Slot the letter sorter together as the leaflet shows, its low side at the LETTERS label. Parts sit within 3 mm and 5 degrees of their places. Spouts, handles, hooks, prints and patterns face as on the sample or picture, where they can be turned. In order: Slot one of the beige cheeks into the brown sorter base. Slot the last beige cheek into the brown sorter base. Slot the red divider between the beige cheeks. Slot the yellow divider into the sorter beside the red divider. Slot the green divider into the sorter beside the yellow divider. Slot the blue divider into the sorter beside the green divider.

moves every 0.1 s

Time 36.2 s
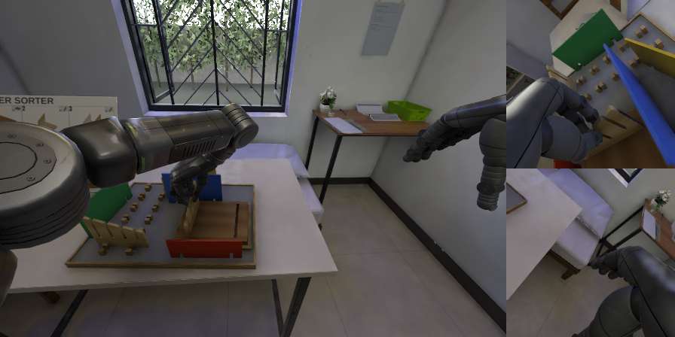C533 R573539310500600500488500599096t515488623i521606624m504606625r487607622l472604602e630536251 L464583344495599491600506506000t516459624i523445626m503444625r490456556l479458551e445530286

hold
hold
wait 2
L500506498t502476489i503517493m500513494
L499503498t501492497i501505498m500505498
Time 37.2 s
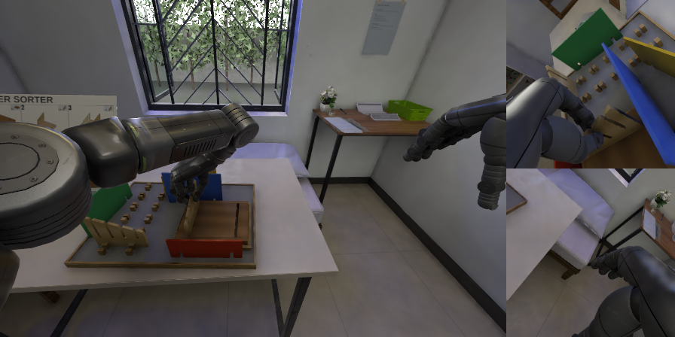C533 R573539310500600500488500599096t515488623i521606624m504606625r487607622l472604602e630536251 L464583343495599489600506506004t516461624i517443626m505441626r490456556l479458551e446530286

L499493498500503500500t500507500i500494500m500495500r500502502l500501502
L499488498500506500500t499509500i502495500r500501503l501503503
L498483498501510500500t499507500i504496500m501497499r500502507l500502505
L496480497501513499500i505498500r500500504l500501503
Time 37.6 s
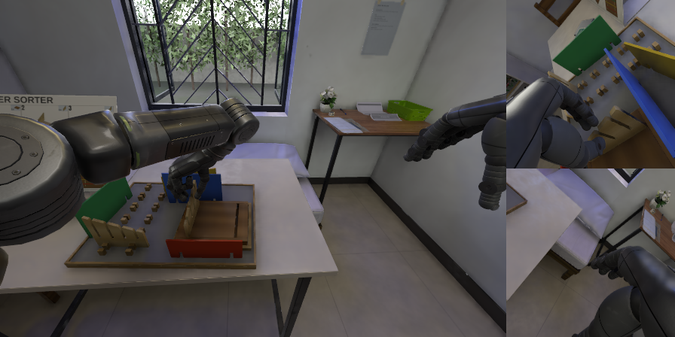C533 R573539310500600500488500599096t515488623i521606624m504606625r487607622l472604602e630536251 L464580343494599490600506499017t515469624i519438625m506437626r490458560l479461554e444528285

L492478496501517499500r500501503l500500502
L488478494501519500500i503500500r500500502l500500502
L484481491502520500500i502500500
L480484489502520499500r500500502
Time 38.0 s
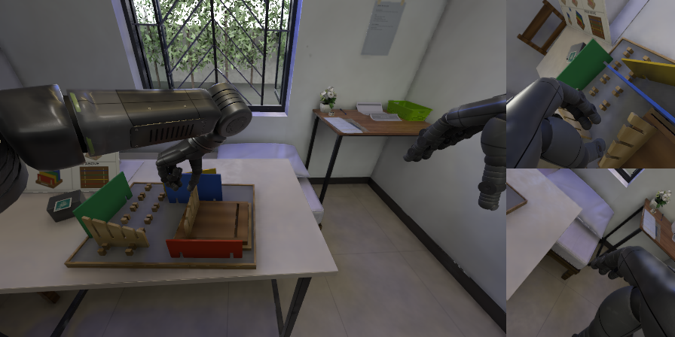C533 R573539310500600500488500599096t515488623i521606624m504606625r487607622l472604602e630536251 L460572341492599493597506475018t515470624i523437625m506437625r490459563l478461557e434520280

L475488486501521499500r500500502l501500502
L472491485501521499500
L471493484501521500500r500501501
L470493484501520500500r500501501
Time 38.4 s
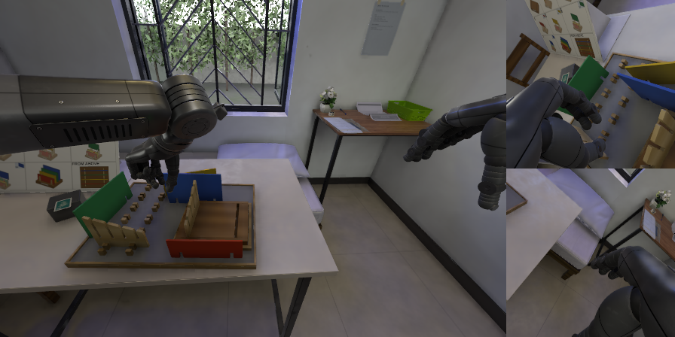C533 R574539310500600500488500599096t515488623i521606624m504606625r487607622l472604602e630536251 L451568336492600498586506449018t515470624i524437625m506437625r490459565l479461559e416515272

L469494484501520499500
L469494484501520499500
L469495484501520499500
L470494484501520499500
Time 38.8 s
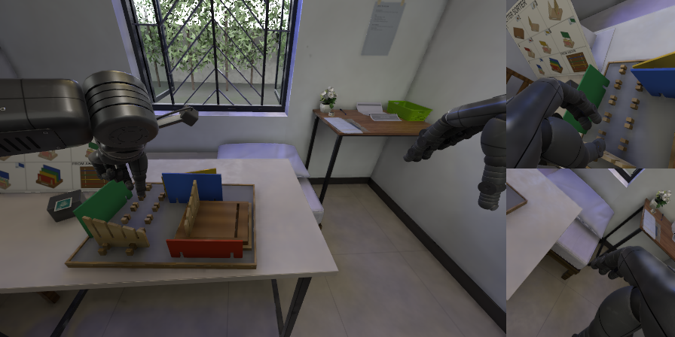C533 R574539310500600500488500599096t515488623i521606624m504606625r487607622l472604602e630536251 L439566331492600501569506428018t515470624i524437625m506437625r490460566l479461559e398517262

L470495484501521499500
L471497485501521499500e462513464
L474501487500520499500
L477506489500520499500
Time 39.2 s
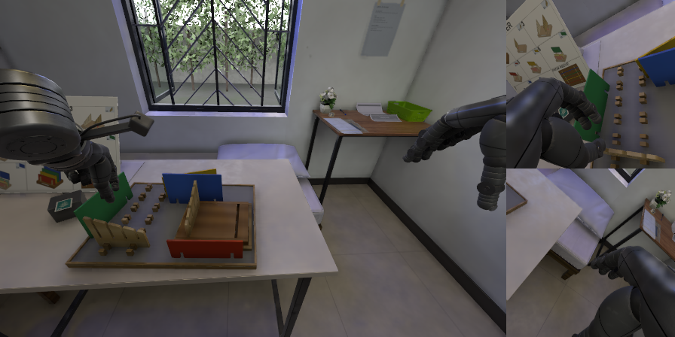C533 R574539310500600500488500599096t515488623i521606624m504606625r487607622l472604602e631536251 L430565326494600504550506413018t515470624i524437625m506437625r490460566l479461559e383522248

L482512491500520499500
L487517493501520498500
L492522495501520498500
L495523497501518499500
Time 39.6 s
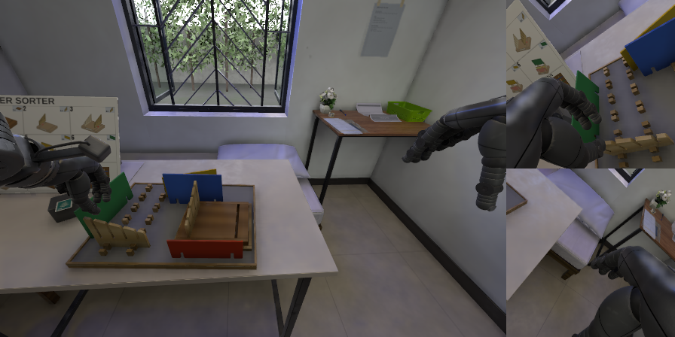C533 R574539310500600500488500599096t515488623i521606624m504606625r487607622l472604602e631537251 L423572323498600506522506403018t515470624i524437625m506437625r490460566l479461559e374531239

L497522498500515499500
L499518499500512499500
L500514499500509499500
L500510499500507499500
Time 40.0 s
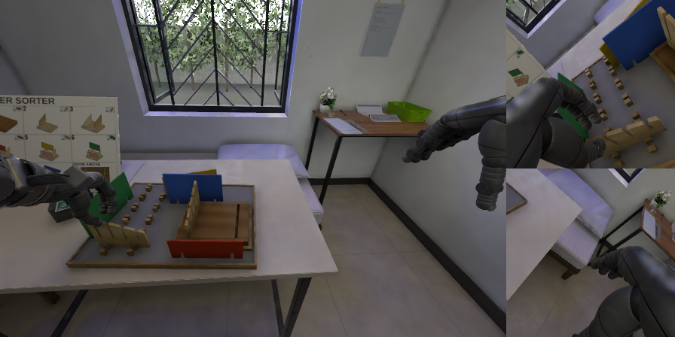C533 R574539310500600500488500599096t515488623i521606624m504606625r487607622l472604602e631537251 L423580323500600506504506400018t515470624i524437625m506437625r490460566l479461559e371537236

L500506499500504500500
hold
hold
hold
hold
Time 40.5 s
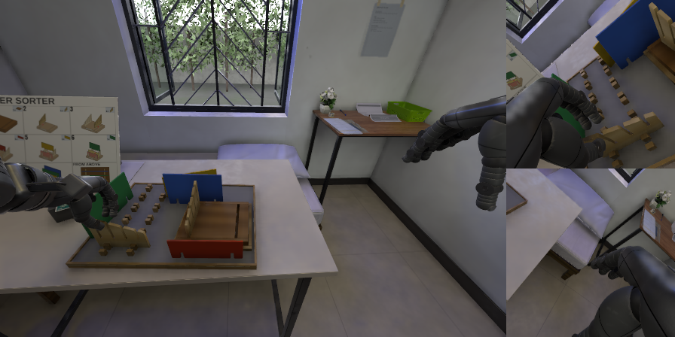C533 R574539310500600500488500599096t515488623i521606624m504606625r487607622l472604602e631537251 L423581323500600506501506400018t515470624i524437625m506437625r490460566l479461559e371538236

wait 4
L501505500t500496500i500505500m500504500
L501510499
L501513499i500505500m500504500
L500510499t500497500i500506500m500504500e500501500
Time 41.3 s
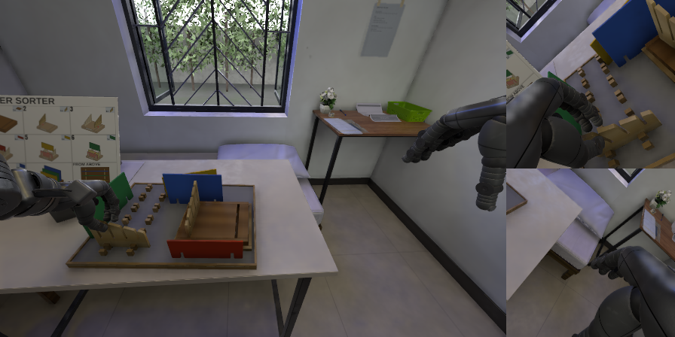C533 R574539310500600500488500599096t515488623i521606624m504606625r487607622l472604602e631537251 L423585323500600506501506400010t515466624i524442626m506440625r490460566l479461559e371539236

L499506499t500497500i500505500m500504500e499499498
Lt500497500i500506499m500504500
Lt500497500i500505499m500505500
Lt500501500i500501500m500505500
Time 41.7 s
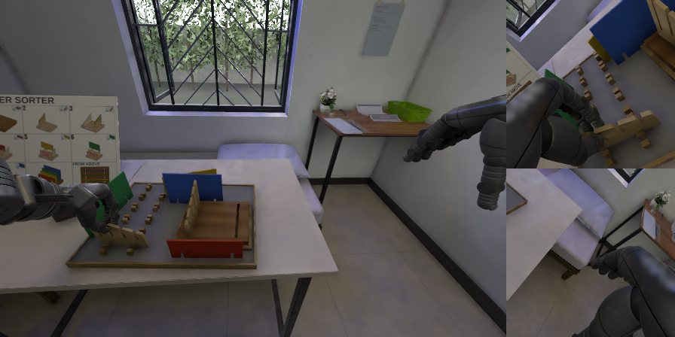C533 R574539310500600500488500599096t515488623i521606624m504606625r487607622l472604602e631536251 L423586323500600506501506400004t515465624i524447626m506445625r490460566l479461559e371539235

Lt500499500i499501500m500501500
L500499500t501492498i498503499m500501499r500500499
Lt501485495i498506497m500503497r500500497l500500498
Lt502482493i498508496m499507496
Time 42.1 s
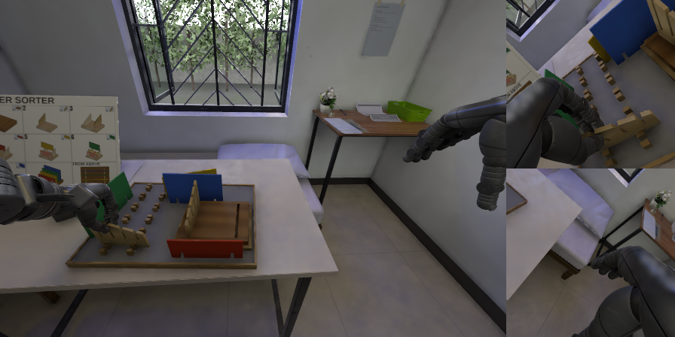C533 R574539310500600500488500599096t515488623i521606624m504606625r487607622l472604602e631537251 L423586323500600506501506400002t515464624i523447626m507446625r490460565l479461559e371539236

Lt502484494r500500497l501500497
L500495499i498509497r500500497
L500488499r500500497l501499497
L500480499r500500497
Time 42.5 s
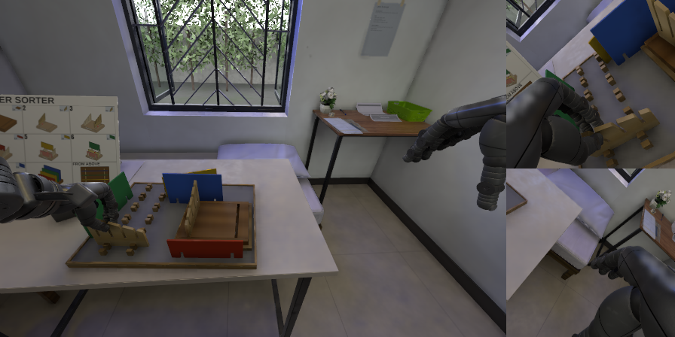C533 R574539310500600500488500599096t515488623i521606624m504606625r487607622l472604602e631536251 L423585323500600506501506400001t515462624i524447626m506446625r490460561l479461556e371538235

L500475499
L501478499t501485495i498510496r500499497l500500498
L501487499
L500495499
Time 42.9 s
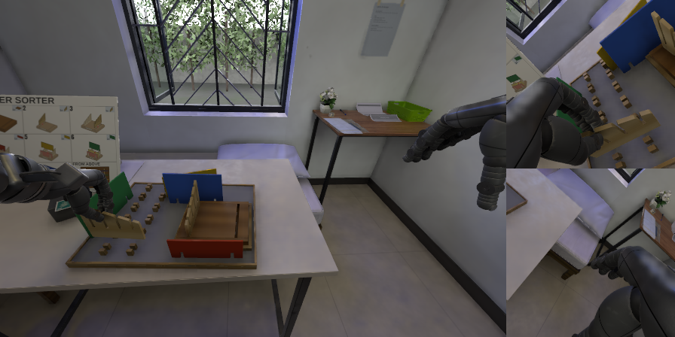C533 R574539310500600500488500599096t515488623i521606624m504606625r487607622l472604602e631537251 L423577323500600506501506400001t515463624i524447626m506446625r491459558l479460553e371536236

Lr499499498l500499498
hold
L500497499500501500500
L501491500500503500500r500498499l500499499
L503484500499506500500
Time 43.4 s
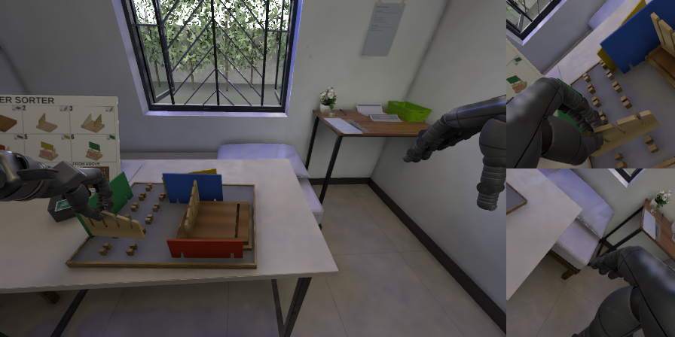C533 R574539310500600500488500599096t515488623i521606624m504606625r487607622l472604602e631536251 L423576323500600506499506400001t515463624i524447626m506446625r490458556l478459551e372536235

L509478502497511501500
L518476504496515502500
L530478508496517502500e516481522
L540482510496518502500
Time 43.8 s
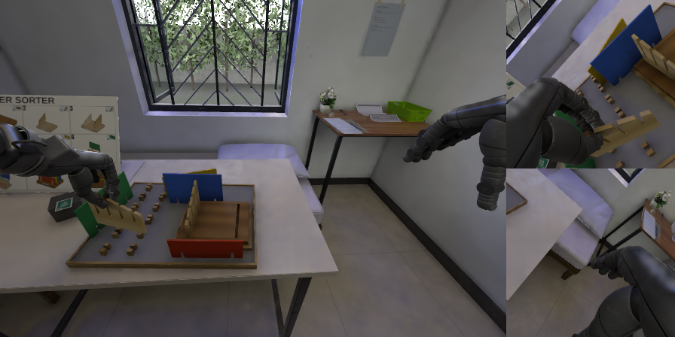C533 R574539310500600500488500599096t515488623i521606624m504606625r487607622l472604602e631537251 L429568325499600501482501402001t515463624i524447626m506446625r490457556l478458551e375532241

L546486512496519503500
L549489512495520503500
L550489513495520503500
L550489512496519503500e535486535
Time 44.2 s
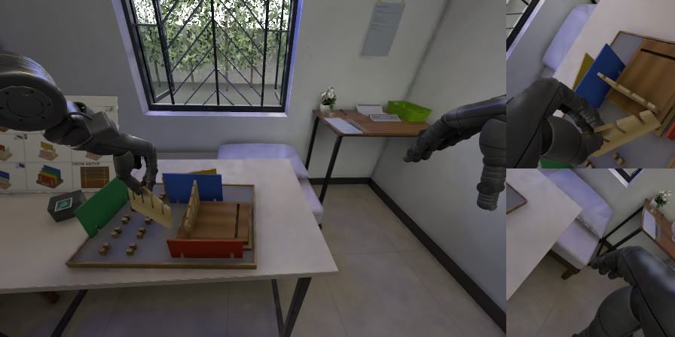C533 R574539310500600500488500599096t515488623i521606624m504606625r487607622l472604602e631536251 L448563330494600496457494410001t515463624i524447626m506446625r490457556l478458551e386526254

L551489512496519503500
L551489512497520504500
L551490512497520504500
L549490512498519504500
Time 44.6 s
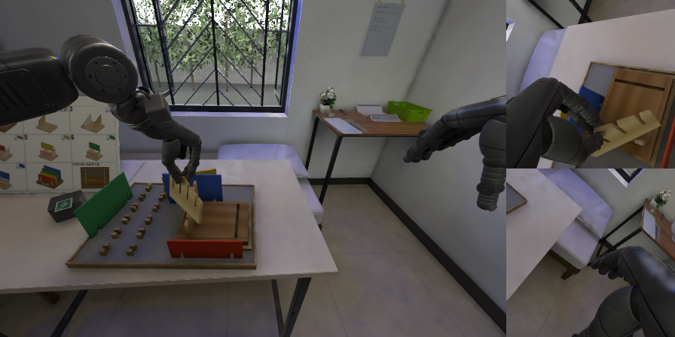C533 R574539310500600500488500599096t515488623i521606624m504606625r487607622l472604602e630537251 L465560334488599493438487423001t515463624i524447626m506446625r490457556l478458551e401522268

L549489512498519504500e551494528
L550489511498520505500
L550490511498520505500
L547494510498520505500
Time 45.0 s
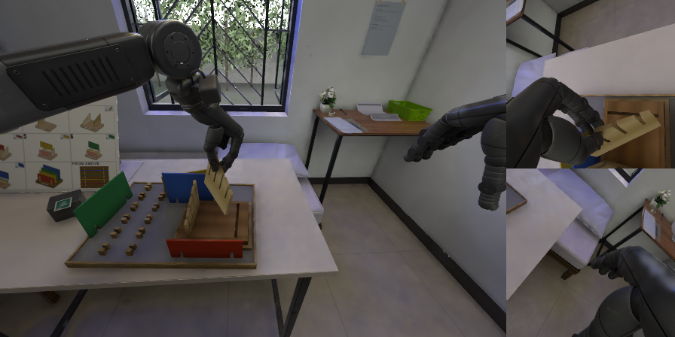C533 R574539310500600500488500599096t515488623i521606624m504606625r487607622l472604602e630536251 L486556339479598494419479445001t515463624i524447626m506446625r490457556l478458551e422521278

L539503509498519505500
L530513506499519505500
L519526504500519505500e528515510
L510535501500519505500e517516509
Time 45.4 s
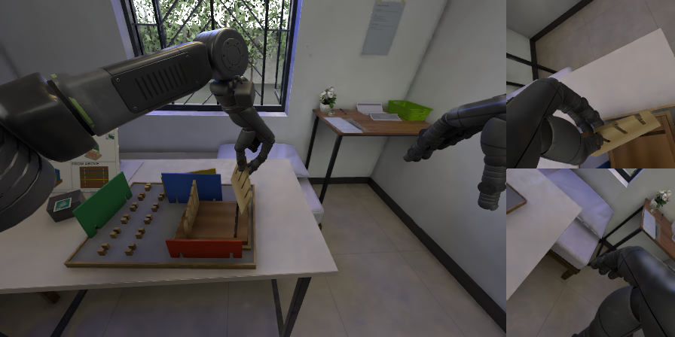C533 R573539310500600500488500599096t515488623i521606624m504606625r487607622l472604602e630536251 L499560343471596498409472468001t515463624i524447626m506446625r490457556l478458551e439525283

L504538499500517504500
L501535498500514504500
L500527498501510503500
L499519499501508502500
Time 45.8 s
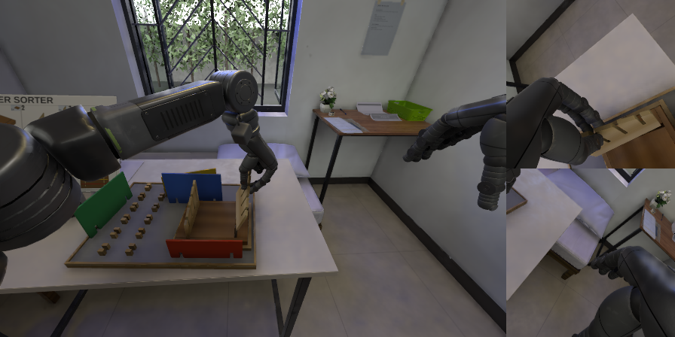C533 R573539310500600500488500599096t515488623i521606624m504606625r487607622l472604602e630536251 L500573343467594504407467485001t515463624i524447626m506446625r490457556l478458551e440531286

L499510499
hold
L499499498
hold
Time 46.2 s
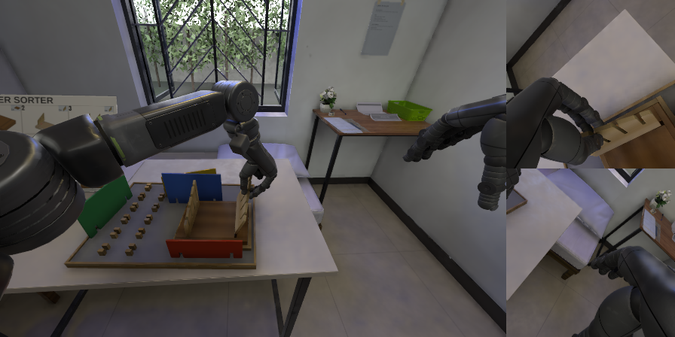C533 R573539310500600500488500599096t515488623i521606624m504606625r487607622l472604602e630536251 L500577343466594506406467490001t515463624i524447626m506446625r490457556l478458551e440533286

hold
L499501499500500501500
L499503498
L500506498
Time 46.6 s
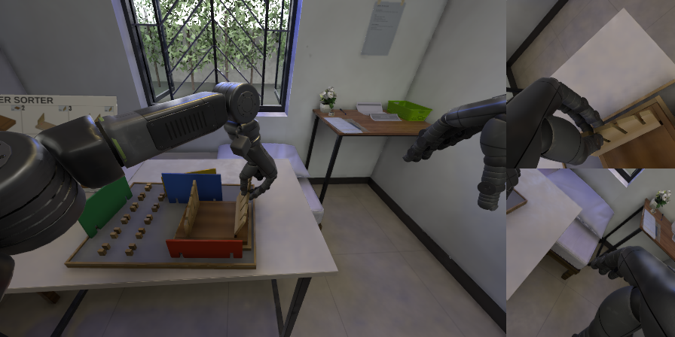C533 R573539310500600500488500599096t515488623i521606624m504606625r487607622l472604602e630536251 L500578343465593506407466490001t515463624i524447626m506446625r490457556l478458551e440533286

L499506498
L499504498
L499501498500500499500
L499498496500501496500
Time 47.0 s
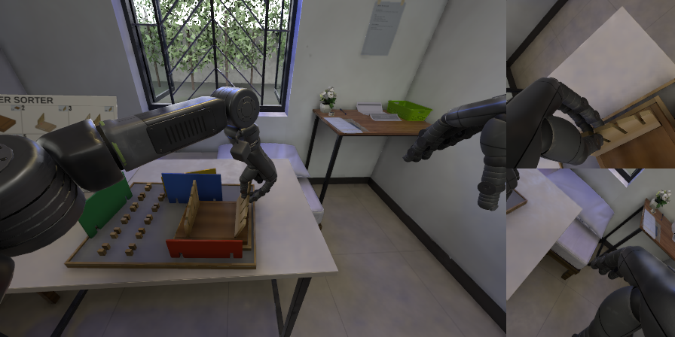C533 R573539310500600500488500599096t515488623i521606624m504606625r487607622l472604602e630536251 L500580343465593506407466490001t515463624i524447626m506446625r490457556l478458551e439534287

L497497495500501493500t502485495i497510496
L492497496500501489500
L488497497500502485500
L486497498499502483500e468514497
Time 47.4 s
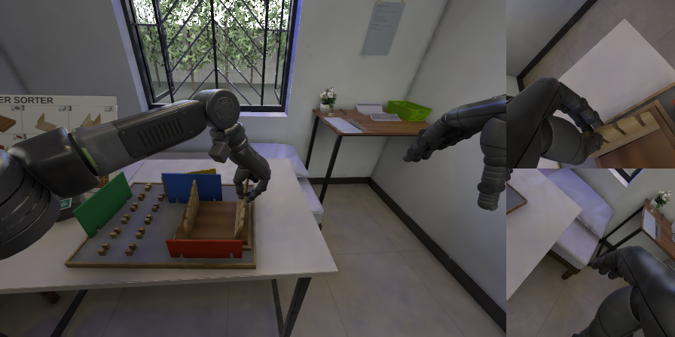C533 R573539310500600500488500599096t515488623i521606624m504606625r487607622l472604602e630536251 L498579342481598507402481492001t515463624i523448626m506446625r490457556l478458551e430537286

L485498499497502484500e473516497
L486500500495501485500e480517498
L487502502494501486500
L490502503494501489500
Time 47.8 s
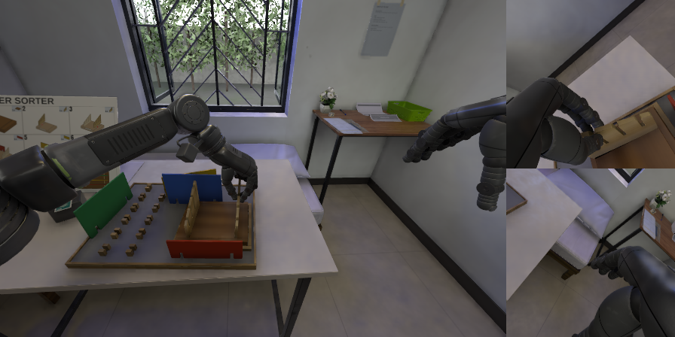C533 R574539310500600500488500599096t515488623i521606624m504606625r487607622l472604602e630537251 L494580342501600501400501494001t515463624i523448626m506446625r490457556l478458551e421543285

L493503503494500493500
L497503503494500497500
L499503503494500499500m500505498
L500502503
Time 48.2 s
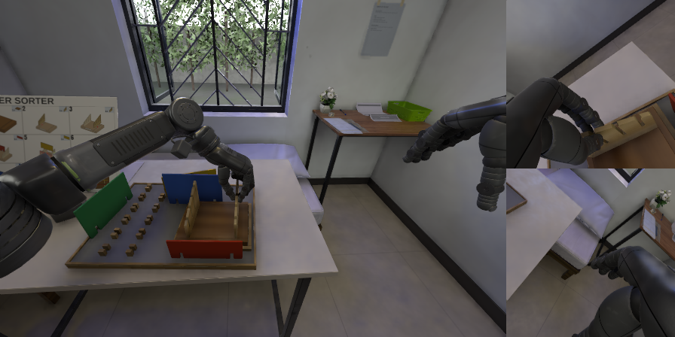C533 R574539310500600500488500599096t515488623i521606624m504606625r487607622l472604602e630537251 L493581344505600494400505494001t515463624i523448626m506446625r490457556l478458551e422547286

L500502502498500500500
L499501500
hold
hold
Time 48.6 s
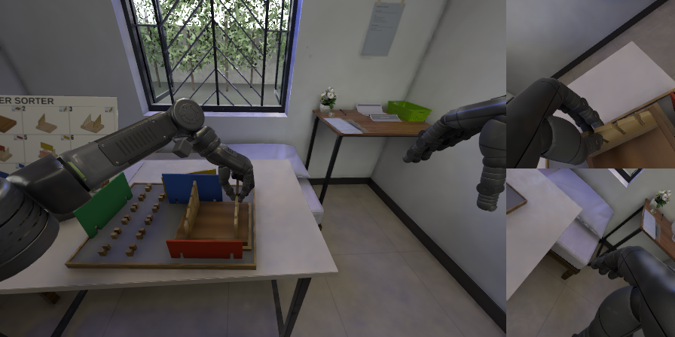C533 R574539310500600500488500599096t515488623i521606624m504606625r487607622l472604602e630536251 L493582344505600492400504494001t515463624i523447626m506446625r490457556l478458551e424547287

hold
Lt503481493i497512495m500507497
Lt504471487i496517492m499512494r500500501l500500501
L499500499t505469485i496519491m499513493
L499501499t505469485m499514493
L499503498r500500499
L500505498l500500499
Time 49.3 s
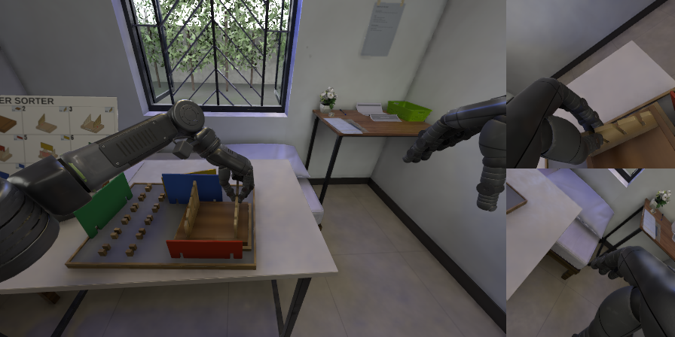C533 R574539310500600500488500599096t515488623i521606624m504606625r487607622l472604602e630536251 L493583344505600492400504494000t515462624i523448626m509447625r490457556l478458551e424548287

L499506498
L499507498501500501500
L499508499
L499511499
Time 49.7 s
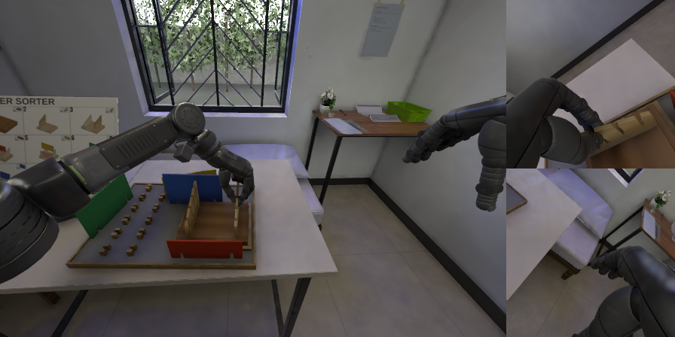C533 R574539310500600500488500599096t515488623i521606624m504606625r487607622l472604602e630537252 L493584345504600494400504494000t515462624i523448626m509447625r490457556l478458550e423549287

hold
Lt504468484i496517492m496514492
hold
hold
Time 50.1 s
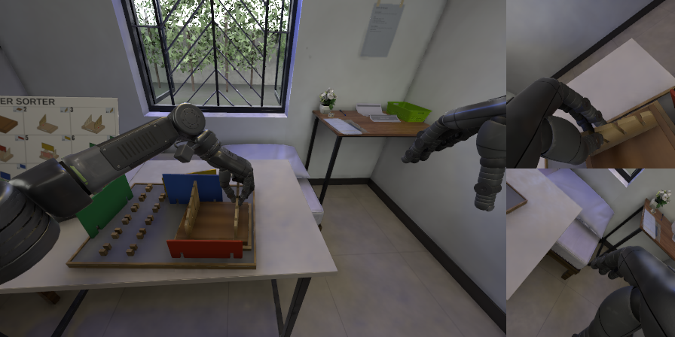C533 R574540311500600500488500599096t515488623i521606624m504606625r487607622l472604602e630537252 L493584345505600494400504494000t516462624i528449625m507447624r490457556l478458550e424549287

Li492515493
L499508498t501483494i494508497m499507497
L499505498t499500500i499500500m501500500
L500502499t500501500i500499500m500499500
L501499499t500501500i501499500m500499500
L501494499t501501500i501498500m500498500
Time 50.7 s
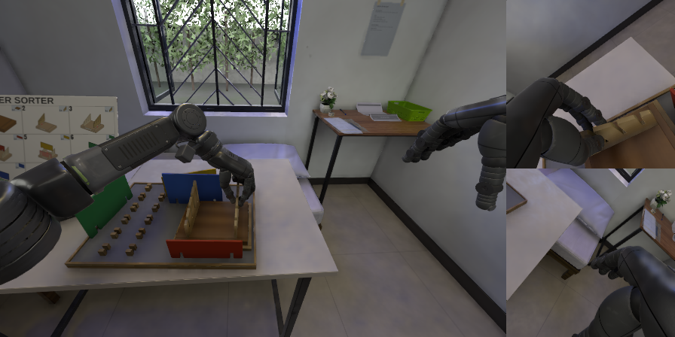C533 R574539310500600500488500599096t515488623i521606624m504606625r487607622l472604602e630536251 L494584344504600493400503494004t515465624i528447626m508446625r490457556l478458550e424549287

Lt500502500i501497500m500497500
L499493498500499500500t500507499i501487500m500492500r500502504l501501503
L499492499500496500500t500506500i499490500m499493500r500501503
L498487499501492499500t500503500i496494499r500502507l501502506e491490496
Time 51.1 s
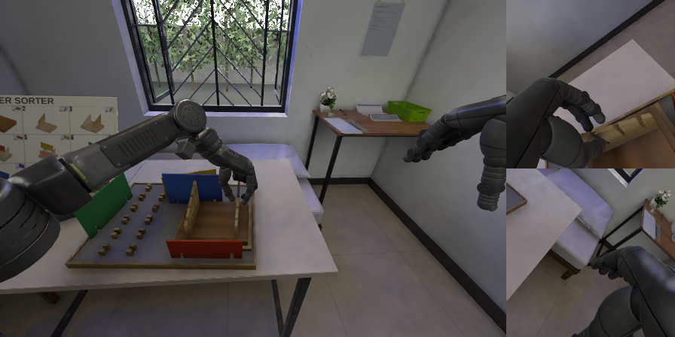C533 R574539310500600500488500599096t515488623i521606624m504606625r487607622l472604602e630536251 L494583344504600493400503493014t515469624i529440626m508440625r490458557l478459552e424548287

L498483498501488499500r500500504l500501503
L497480495501484500500t500499500r500501503
L496478493501481500500t500499500i499500500r500500502l500500502
L494480490501479500500m500499500
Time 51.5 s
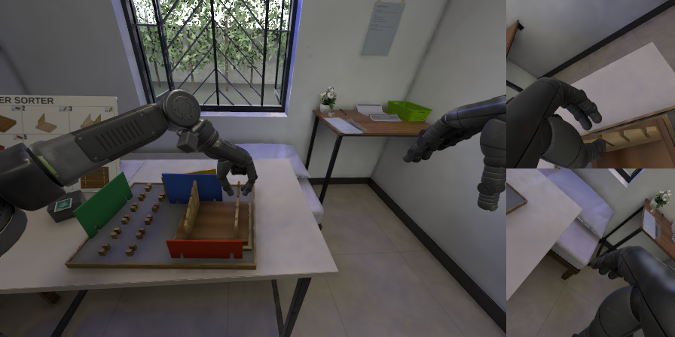C533 R574539310500600500488500599096t515488623i521606624m504606625r487607622l472604602e630536251 L493575343505600495404504473018t515470624i525437625m507437625r490459563l478460556e417542283

L492482486501479500500r500500502
L489487482501479500500r500500502l500500502e473479481
L487491478501479500500e473478479
L485495475501478500500r500500502l501500501e471478475
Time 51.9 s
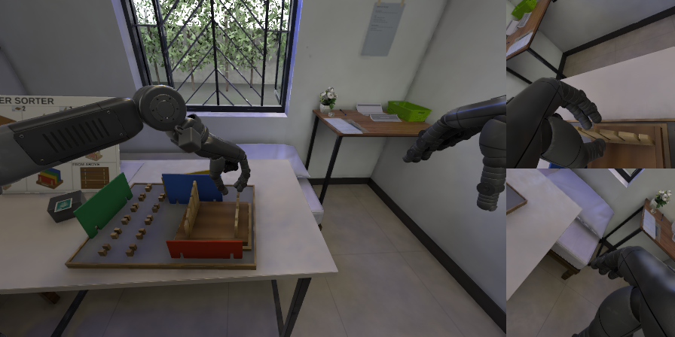C533 R574539310500600500488500599096t515488623i521606624m504606625r487607622l472604602e630537251 L489570338506600498415504447018t515470624i524437625m507437625r490459565l478460559e407534276

L484496473501478500500l501501501e475480477
L484496473501478500500e478479475
L484496473501479500500e482478475
L485498474500479500500
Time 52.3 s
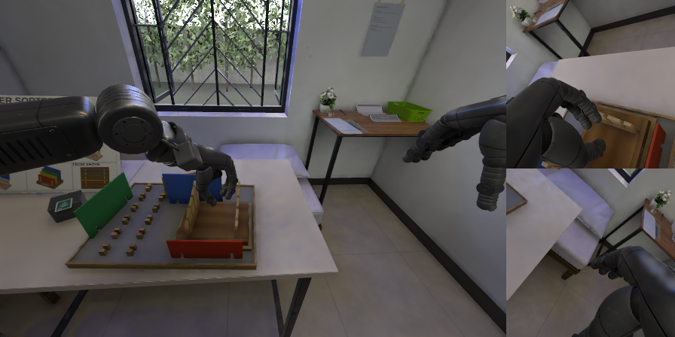C533 R574539310500600500488500599096t515488623i521606624m504606625r487607622l472604602e630537251 L484569329506600502432505427018t515470624i524437625m507436625r490459566l479461560e398525267

L485499475500479500500
L487502478500478501500
L489508482500478501500
L492513486500478501500
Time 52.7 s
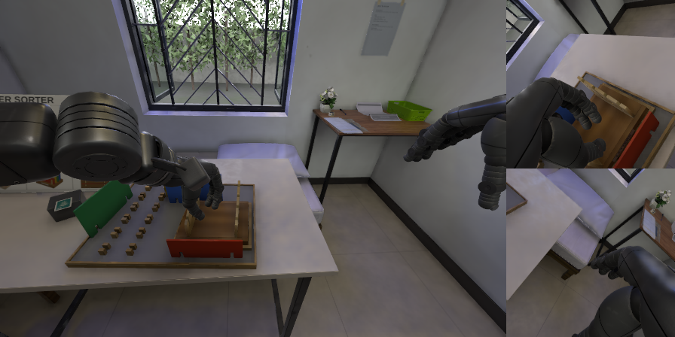C533 R574539310500600500488500599096t515488623i521606624m504606625r487607622l472604602e630536251 L479570319504600504458505409018t515470624i524437625m507436625r490459566l479461560e395519260

L494518490501478501500
L497521493501479501500
L498523496500481500500e516493509
L499521498500483500500e516496511
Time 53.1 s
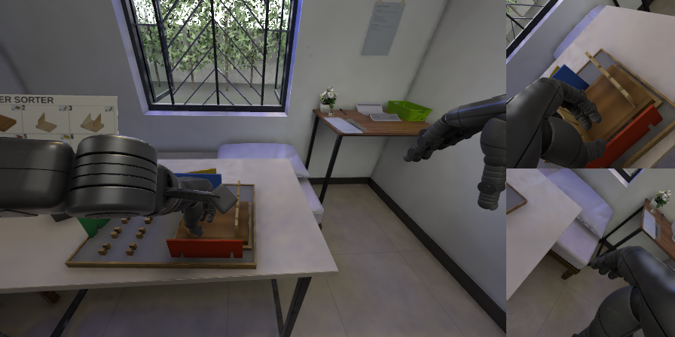C533 R574539310500600500488500599096t515488623i521606624m504606625r487607622l472604602e630536251 L477577317502600506481506402018t515470624i524437625m507436625r490459566l479461560e399516262

L499517499501486500500e513498510
L500514499500490501500
L500511499500492501500
L499507499500494500500
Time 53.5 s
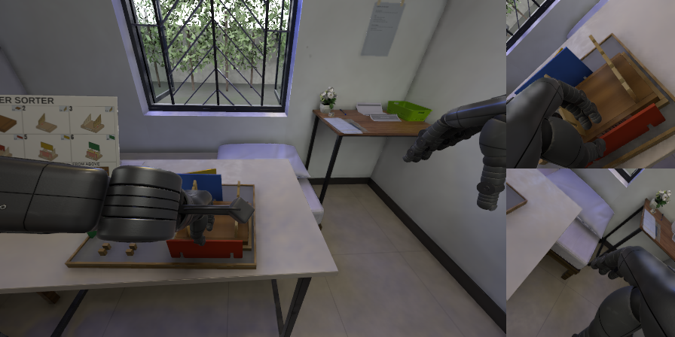C533 R574539310500600500488500599096t515488623i521606624m504606625r487607622l472604602e630536251 L477584317500600506500506400018t515470624i524437625m507436625r490459566l479461560e403516265

hold
L499500499
hold
hold
L500505499t500495500i499504500m499504500
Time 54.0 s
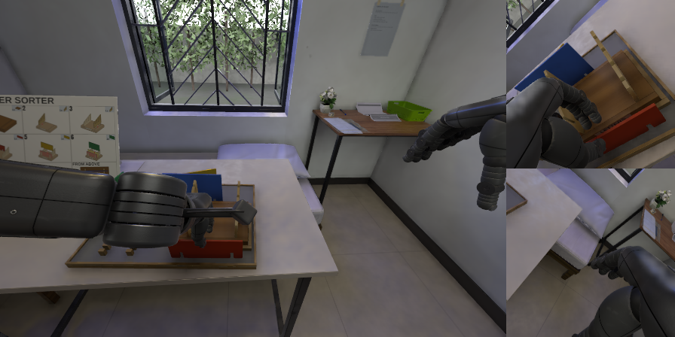C533 R574539310500600500488500599096t515488623i521606624m504606625r487607622l472604602e630536251 L477585317500600506503506400018t515470624i524437625m507436625r490459566l479461560e404516266

L500511498
L500514498i500504500m500504500
L500510499t500496500i500504500m500504500
L500505499t500496500i500504500m500504500
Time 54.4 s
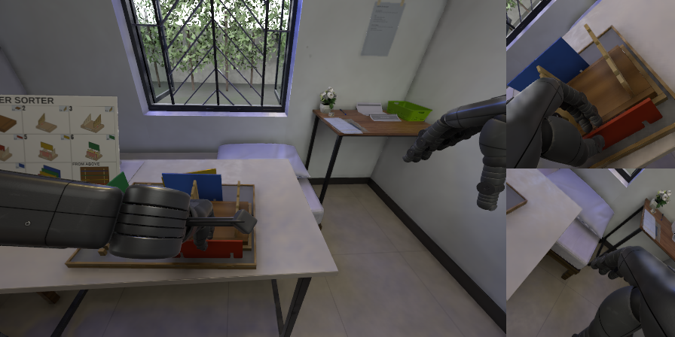C533 R574539310500600500488500599096t515488623i521606624m504606625r487607622l472604602e630536251 L477590317500600506503506400008t515465624i524441625m506441625r490459566l479461560e404519268

Lt500496500i500504500m500504500
Lt500496500i500504500m500504500
Lt500496500i500504500m500504500
Lt500499500i500502500m500499500
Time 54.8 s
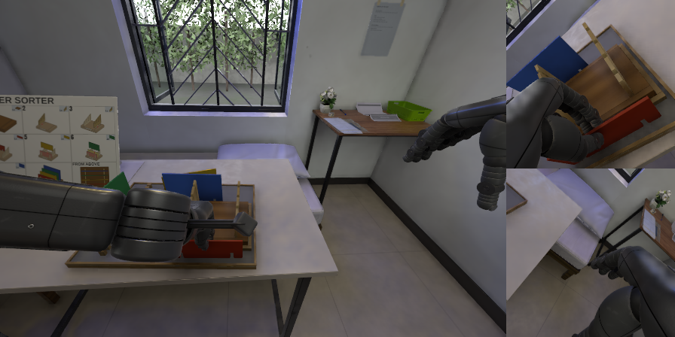C533 R574539310500600500488500599096t515488623i521606624m504606625r487607622l472604602e630536251 L477590317500600506503506400002t515462625i524445626m506445625r490459566l479461560e404519268

Lt500493498i499502499m500502499r500500499l500500499
L499500499t501487495i498505498m500505497r500500497l500500497
Lt502483493i498507497m499508496l501500497
Lr500500497
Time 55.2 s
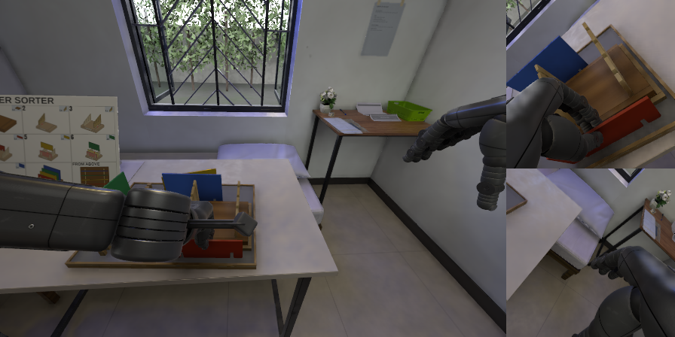C533 R574539310500600500488500599096t515488623i521606624m504606625r487607622l472604602e630536251 L477590317500600506503506400000t515460624i523445625m506445625r490459564l479461557e404519268

Li499509497m499508496r500500497l501499497
hold
L498499499r500500497
Lt501484494r499500497l500500498
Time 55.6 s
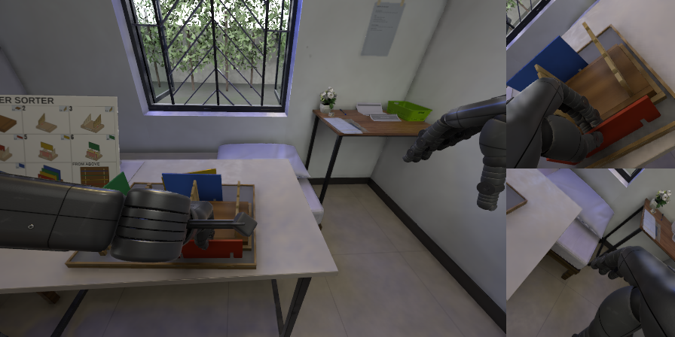C533 R574539310500600500488500599096t515488623i521606624m504606625r487607622l472604602e630536251 L477590317500600506503506400000t516460624i524446625m506446625r491459561l479460555e404519268

hold
Lr500499497l500500498
hold
hold
L499492499r499499498l500499499
